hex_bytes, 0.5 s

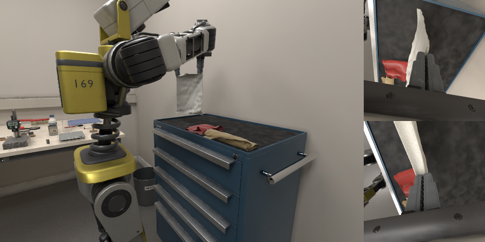R 96 -78 952, 0 99 17, 82 -10 57, 2. L -27 -77 1124, 16 99 -6, 80 -10 59, 2. Base. Camera 614, 0 20 98, 100 0 0

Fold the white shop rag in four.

7FF8027FA800800800F807FD7FF7FB7F77FF807F7F800800800
